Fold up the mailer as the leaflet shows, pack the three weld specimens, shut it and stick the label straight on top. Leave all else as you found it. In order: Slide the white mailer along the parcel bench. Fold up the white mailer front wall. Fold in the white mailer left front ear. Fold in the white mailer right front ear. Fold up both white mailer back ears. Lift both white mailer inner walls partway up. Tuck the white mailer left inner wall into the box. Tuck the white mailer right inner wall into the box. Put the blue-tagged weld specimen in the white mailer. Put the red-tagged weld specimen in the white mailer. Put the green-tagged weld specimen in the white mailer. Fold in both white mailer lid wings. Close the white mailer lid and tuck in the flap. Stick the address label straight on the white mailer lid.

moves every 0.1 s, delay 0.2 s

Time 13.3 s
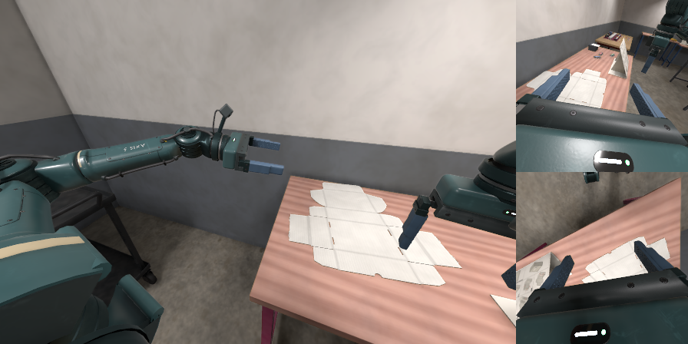C530 R576561291500600501414499551110e623522234 L516543346599516496495505400110e397542312 E531529

B503494507
B502496505
hold
hold
hold
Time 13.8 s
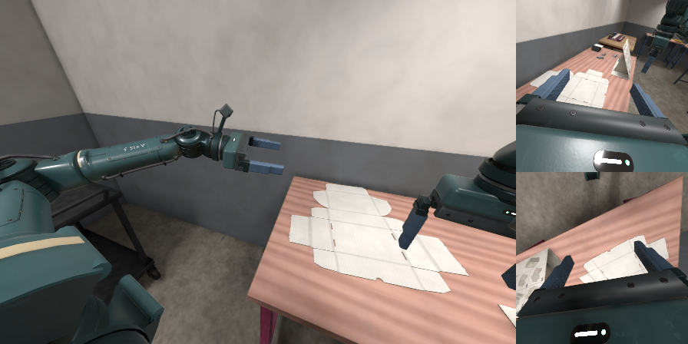C530 R576561291500600501414499551110e622522233 L516543346599516496495505400110e397542312 E531529

E492503
E468513
E434526
E404538
E387545
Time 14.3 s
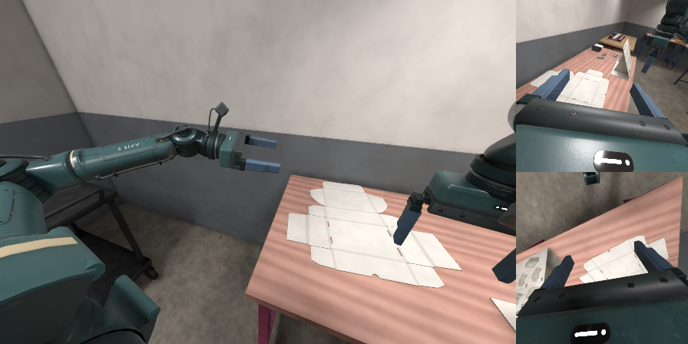C530 R575561293500600501413499550110e622521235 L514543346599516498497505400110e395542310 E530530

E389545
E409536
E443523
hold
hold
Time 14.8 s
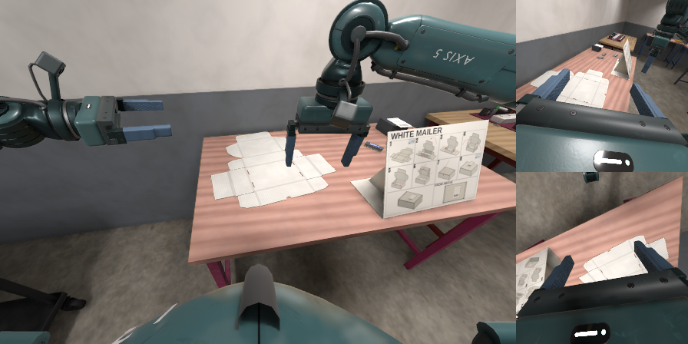C543 R529556324499600501400499495110e599517300 L449538336584516551551505414110e368537242 E498543

hold
hold
hold
hold
R499513514502514503460 L510518512495494502460
R499526528503527506460 L520535523491489504460
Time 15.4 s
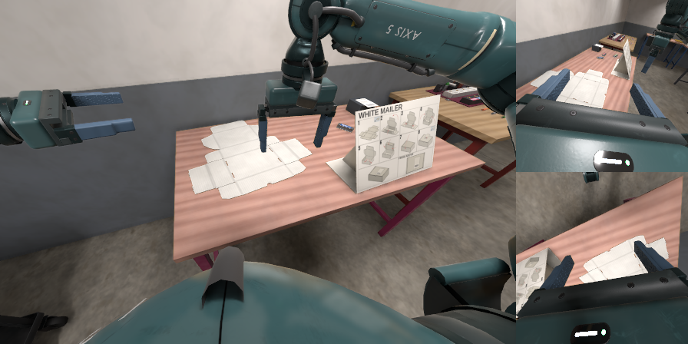C545 R519555326499600501401499485110e592516310 L439537331579516559559505419110e367536229 E492545

R500526528502526507460 L520532522492490503460
R499518520502520506464 L514523515494492502460
R499514515502516504500 L509519511495493502468
R499514515501515504500 L510518511495493502500
R500515516501515504500 L511519512495494502500
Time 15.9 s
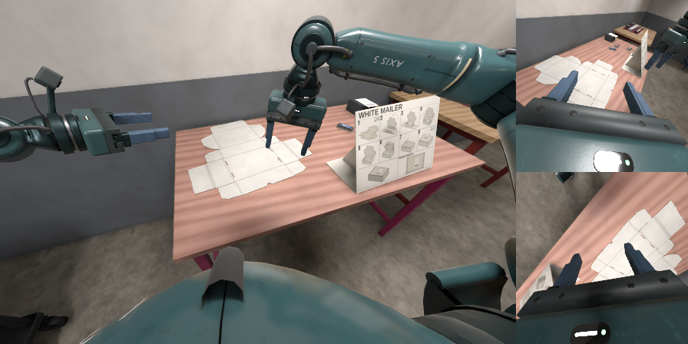C545 R519565337491599505403490521078e594521310 L446550339569527567570499428083e368534239 E492545

R500514515501514504500 L510517510496495502500
R499512512500513504500 L508515508496495501500e507489518
R499511511500512504500 L507514508496495501500
R500511512500511504500 L507514509496495501500
R500511512500511504500 L507514510496495501500
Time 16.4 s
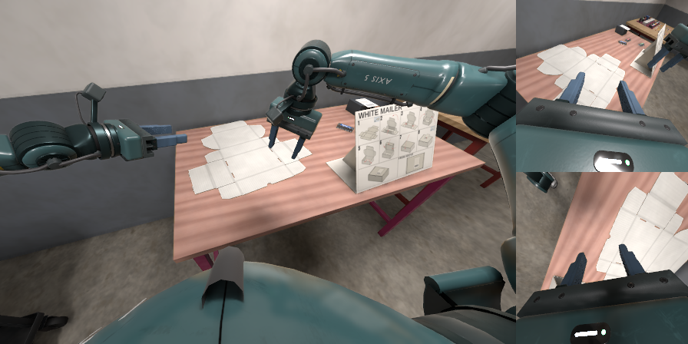C545 R518573346485598510415482549060e595526311 L452561345560536572578496437060e371526249 E492545

R499510512500512504500 L507513509496495501500
R499511512500512504500 L508514508496495501500
R499518520500519506500e500508501 L513523514494492502500
R499529532498530511500e499515502 L521538524490487504500
R499537540497537515500e499520502 L527547529488484505500e532518555
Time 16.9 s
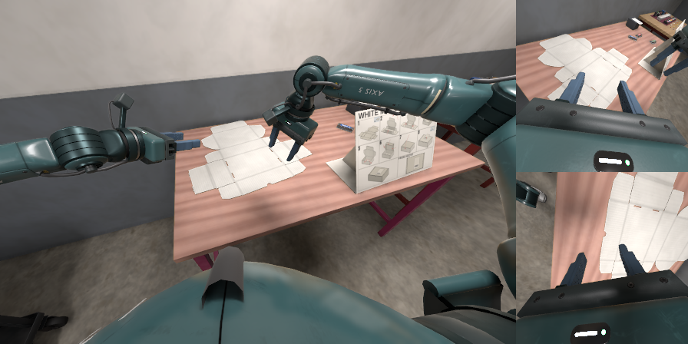C545 R518580353480597514430476568060e596530311 L456569350551544574584493446060e374532258 E492545

R499539543497540516500e500512500 L528550530487483505500e541518554
R498538542497540516500e493525504 L527549529487483505500e546517549
R498537542496539517500e490533504 L527549528487484505500e553517546
R499539543494538519500e487531504 L528550528487484505500e559513541
R498536543493537521500 L528549527487483505500e564513535
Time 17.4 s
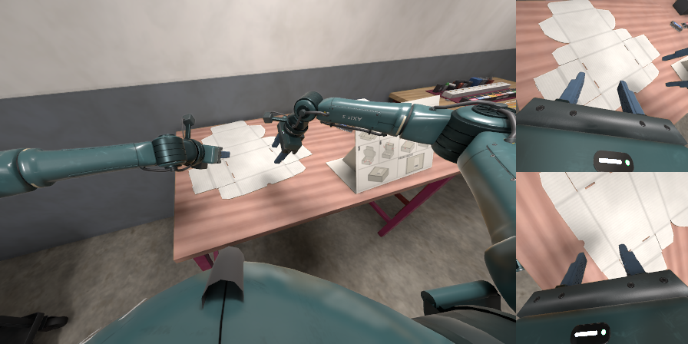C545 R517599375467591526499472596060e594539313 L470595366524564573596492474060e393542285 E492545

R498535539492535521500 L525546525488484505500e567516528
R499532537493532519500 L524543524488485505500
R499522526496522513500 L517530517492490503500
R499510511498510506500 L507513506497496501500
L499502501
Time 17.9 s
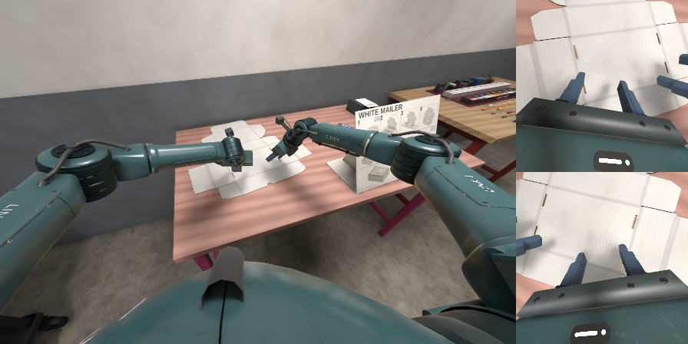C545 R516618396456581538564498577060e583555315 L485620380498581559600499504060e428551302 E492545

hold
hold
hold
hold
R499499501
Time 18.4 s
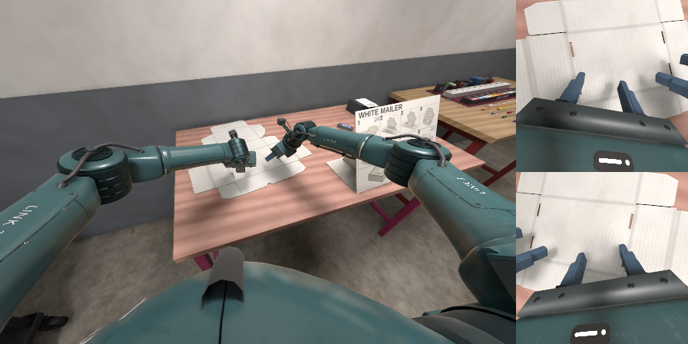C545 R516620398456580540567500574060e581558315 L485621381497581558600499506060e433553303 E492545

hold
R500499500
hold
hold
R500511500 L499511501
R500521500 L498521501499499500500
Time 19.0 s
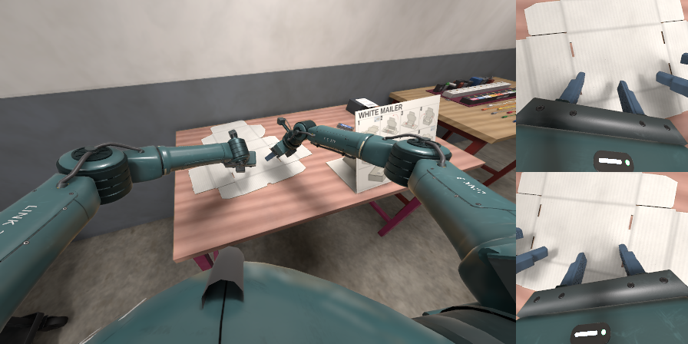C545 R516619398456580540567500574060e581557315 L485621381497581558600499506060e433553303 E492545

R499521501 L498521501
R500515501 L498515501
R500510500 L499510500
R500506499 L500506499
R499504493500501500500 L498506494499501500500
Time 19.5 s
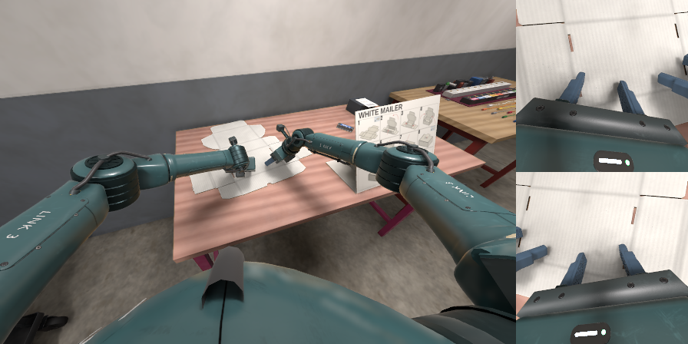C545 R516627398456580540567500574060e578562315 L484629381496582557600499507060e435558302 E492545

R498505485499502499500 L497506487498502500500
R497505479498502498500 L495506481497502500500
R496505475498502498500 L495506477496503500500
R496505472498503498500 L494506475496503500500
R496505470497503497500 L494506474496503500500
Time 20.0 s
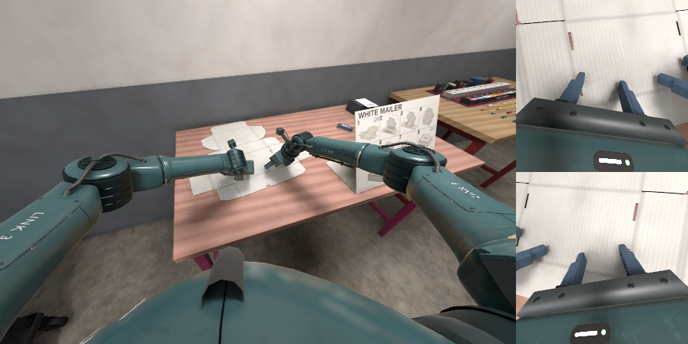C545 R516628395457580541569500573059e582561314 L483630379497581558600500505060e431557301 E492545

R495505468497503497500 L493506472495504500500
R494505466497503497500 L493506471495504500500
R495505465496504497500 L492506469495504500500e481495495
R495505464496504497500 L492506468495505501500
R495505464497504497500e506499497 L492505468494504501500
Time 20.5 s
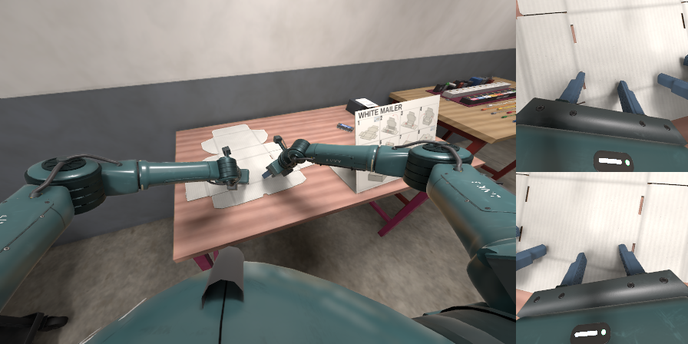C545 R513628379462583541574500568059e589558312 L480630365501584554600499499060e420556299 E492545

R495505463497504497500e505500497 L491505469494504501500
R495505464496504497500e503502498 L491505469495505501500
R495505464496504498500e502504498 L491505469495504501500
R495505464497504498500 L492505470494504502500
R495505465497503498500 L492505470495504502500
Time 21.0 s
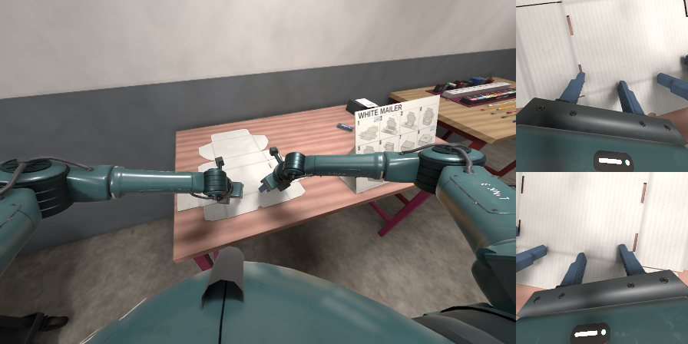C545 R510628360469587539579500561059e593557310 L476630349506587549599499490060e410553295 E492545

R495505467496503497500 L492505471495504501500
R496505468496503497500 L493505473495503501500
R496505470497503498500 L494505475496503501500
R496505472497503498500 L494505476496503501500
R496505475497502498500e494503502 L495505479496503501500e494497496
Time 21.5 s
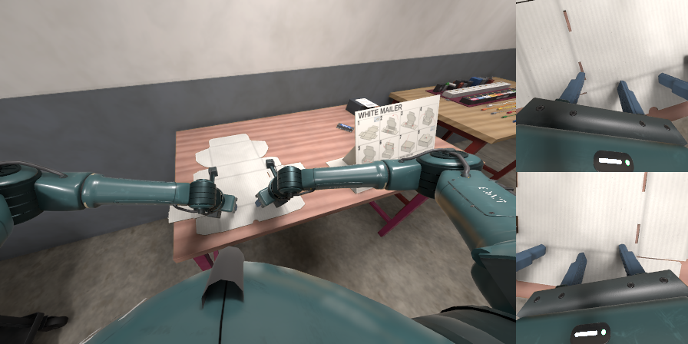C545 R508628345474589538583500556059e593560309 L473630336508590543599500483060e402552291 E492545

R497505479497501498500 L496505482496502501500
R498505486 L497505488
R499505493498500499500 L498505493
hold
hold
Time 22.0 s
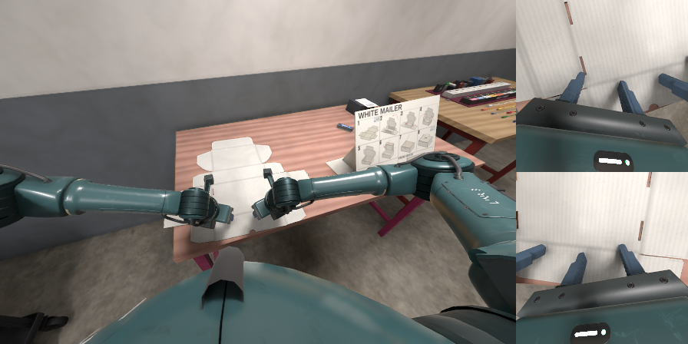C545 R506629334477590537585500552059e591562309 L471630327509591540598500479060e399551289 E492545

R500498497 L499498497
R499492499499497500500 L499491496
R491490513501485503500 L502482493499503501500
R483493525502472506500 L505479487499506502495
R481495530503466507500 L507485486497511504500
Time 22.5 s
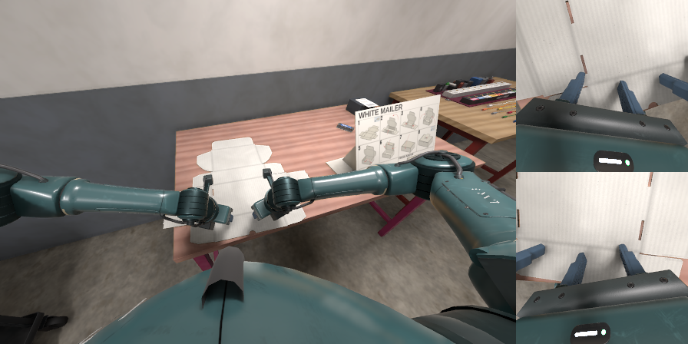C545 R506628332478591535585501553060e592561309 L471629325508592539598500479060e399550288 E492545

R481495530503466508500e494481508 L509492486496516505500e506485506
R482495527503469507500e488483510 L509497487496517505500
R485495525503472506500 L507499489496515505500
R486496522503474506500 L506500490496515505500
R486496522503474506500e483520502 L506500491496515505500
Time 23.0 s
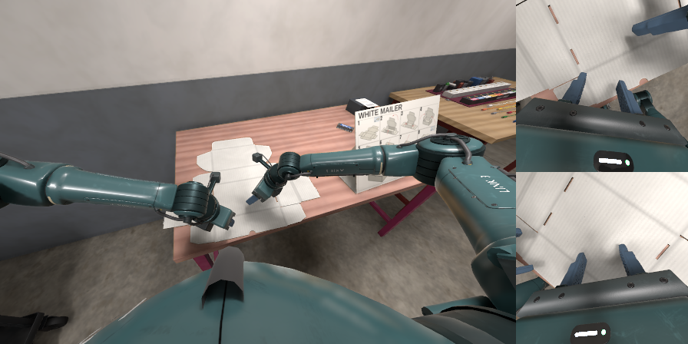C545 R497624346452586520546505589060e590553313 L474621318510594533592504460055e400543291 E492545

R486497521503473506500e476529501 L507501491496515505500
R486502520503473506500e467528501 L508501491496516505500
R488509519503475506500 L508501490496518506500
R492514513502482504500 L507502488495519507500
R498517505 L507502488495519507500
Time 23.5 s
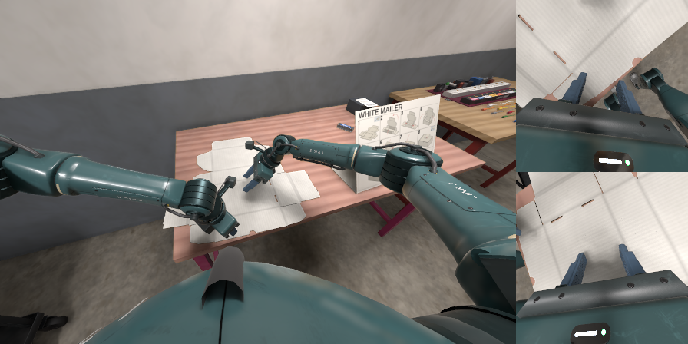C545 R488622360438578494493501600060e577563314 L478621312509597522573509432055e405539294 E492545

R501513501 L508501488496519506500
R501507500 L508500488495520506500
R499505495 L508501489495520506500
R498505486 L508501489495519506500
R496505479500500500500 L505501492497513505500
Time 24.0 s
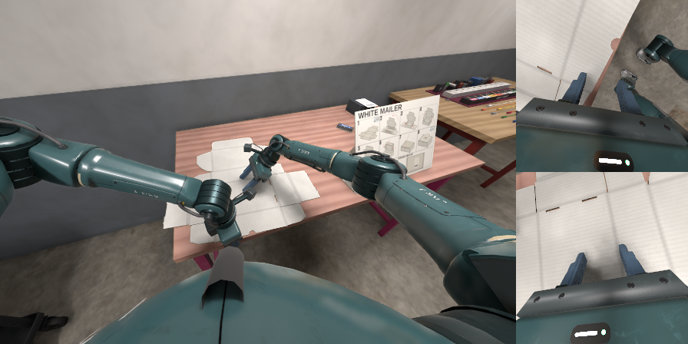C545 R486628363436576485477499597060e567568315 L482622306502599510542508410055e413537298 E492545

R496505477 L502500497499505502500
R496505477 L500500500
R496505478
R497505483
hold
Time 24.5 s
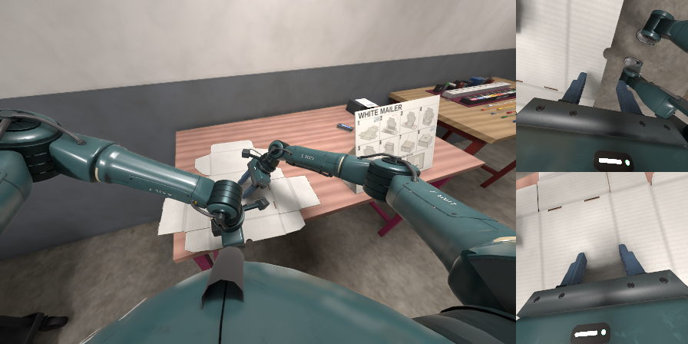C545 R484628355436575486477499597059e574568313 L484622303498600506523506403055e418536300 E492545

hold
R500505497
hold
R500506497 L498506500505501501500
R500508497 L497515499512502503500e510503504
R500509497 L497521499515502503500e517507506
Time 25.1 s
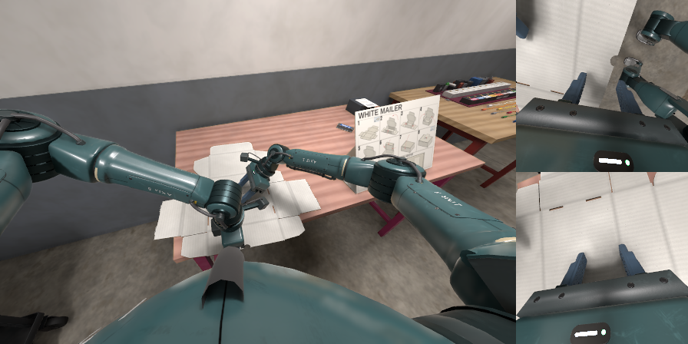C545 R484628351436575486477499597059e576568313 L484622303498600506523506403055e418536300 E492545

Re499503499 L498522503513502503500e515513505
L498516508508501502500e507512502
L497506513e501503500
L498494511e497491500
L498484507500500500500
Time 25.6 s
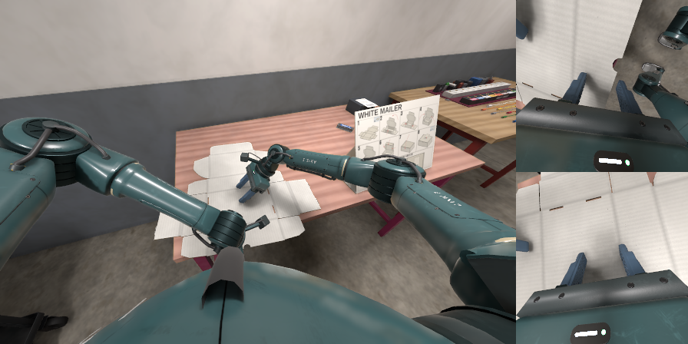C545 R484628351436575486477499597059e576568313 L483631304493596526520527406055e423541302 E492545

L498478508
R500509497 L498478509
L498477512503500500500
L498476514506500501500
L497477518507500501500
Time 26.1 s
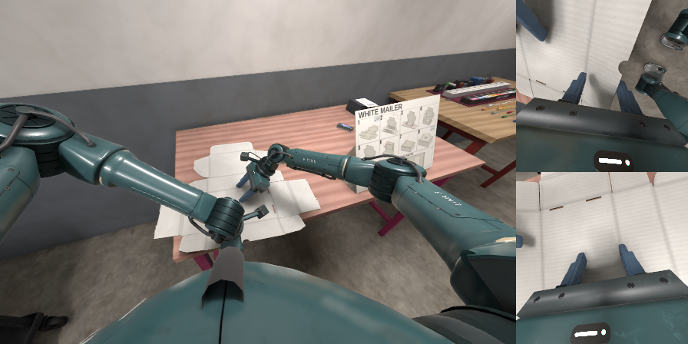C545 R484627351436575486477499597059e576568313 L482625307493596527519527406056e421534302 E492545

L496478521506500501500
L495481525
L495486527
L495492528499500499500
L494497529496500499500e496498498
